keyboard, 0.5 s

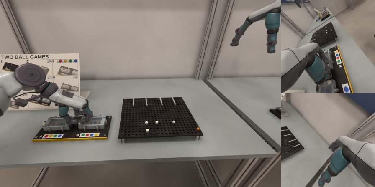R 455 109 565, 0 100 0, -39 0 92, 119, tips 21 -14 152, 30 130 154, 6 130 155. L -263 407 427, 1 100 1, -97 1 -26, 0, tips 24 -44 133, 27 -70 135, 9 -56 79. Base. Head -23 31. Camera 1247, 0 52 86, 100 0 0

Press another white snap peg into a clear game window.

L> r1 z7 thumb -1 13 2 index -2 -11 3
